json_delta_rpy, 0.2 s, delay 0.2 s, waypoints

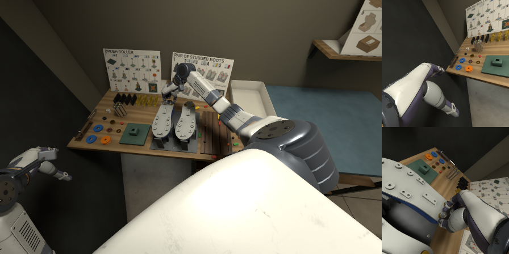R 627 -315 133, -1 -1 -100, 67 74 -1, 11, tips 15 29 124, 15 65 126, 6 43 74, -10 40 66, -21 40 59. L 496 197 253, 18 -9 -98, -98 -8 -18, 96, tips 15 12 123, 21 -106 124, 4 -106 125, -13 -107 122, -28 -104 102. Base. Head -40 54. Camera 106 -47 671, 45 -37 -81, -64 -77 0

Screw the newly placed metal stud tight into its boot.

{"right": {"position": {"x": 1.5, "y": -0.6, "z": 1.9}, "rotation": {"roll": 1.0, "pitch": -0.3, "yaw": 30.7}, "thumb": {"thumb_x": -0.8, "thumb_y": -0.1, "thumb_z": 0.0}, "index": {"index_x": 0.8, "index_y": -0.6, "index_z": 0.0}, "middle": {"middle_x": -0.3, "middle_y": 0.3, "middle_z": 0.5}, "ring": {"ring_x": -0.1, "ring_y": 0.0, "ring_z": 0.0}, "little": {"little_x": -0.4, "little_y": -0.8, "little_z": 0.4}}, "left": {"position": {"x": -0.3, "y": 0.3, "z": 0.2}, "rotation": {"roll": 0.1, "pitch": 0.6, "yaw": -0.1}}, "head": {"pan": 0.7, "tilt": 0.0}}
